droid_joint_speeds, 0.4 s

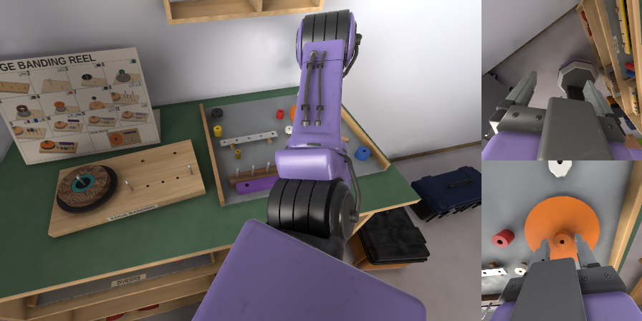R joints 150 56 -69 62 34 -69 -23, 175 -801 842, 0 0 -100, -71 -71 0, 51. L joints 165 -13 -11 120 35 -58 -6, 428 277 950, 0 0 -100, 0 -100 0, 94. Torso joints 673. Base. Head -62 51. Camera 86 -68 1383, 30 -56 -78, -88 -47 0

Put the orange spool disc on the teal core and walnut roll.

[-0.03, 0.04, 0.03, -0.01, -0.02, 0.03, -0.01, 0.46, 0.00, 0.00, 0.00, 0.00, 0.00, 0.00, 0.00, 0.00, 0.000, 0.000, 0.000, 0.000, 0.00, 0.00]
